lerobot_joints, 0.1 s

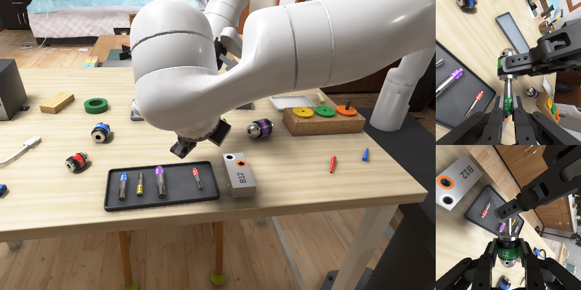R joints 2 57 -50 56 22 42 106, 744 69 128, 34 58 -74, 52 53 66, 35. L joints -3 60 -2 41 -47 88 41, 711 123 118, -6 -75 -66, -52 -53 66, 10. Camera 707 609 413, -5 -83 -56, -100 3 5
{"right_j1.pos": 2.3, "right_j2.pos": 57.2, "right_j3.pos": -49.7, "right_j4.pos": 55.8, "right_j5.pos": 22.2, "right_j6.pos": 42.0, "right_j7.pos": 106.5, "right_grip.pos": 41, "left_j1.pos": -2.8, "left_j2.pos": 59.6, "left_j3.pos": -1.8, "left_j4.pos": 41.2, "left_j5.pos": -47.1, "left_j6.pos": 87.8, "left_j7.pos": 40.8, "left_grip.pos": 12}

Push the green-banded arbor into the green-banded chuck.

{"right_j1.pos": 2.3, "right_j2.pos": 57.1, "right_j3.pos": -49.7, "right_j4.pos": 56.0, "right_j5.pos": 22.1, "right_j6.pos": 42.0, "right_j7.pos": 106.7, "right_grip.pos": 0, "left_j1.pos": -2.8, "left_j2.pos": 59.7, "left_j3.pos": -1.9, "left_j4.pos": 40.9, "left_j5.pos": -47.1, "left_j6.pos": 87.7, "left_j7.pos": 40.9, "left_grip.pos": 0}
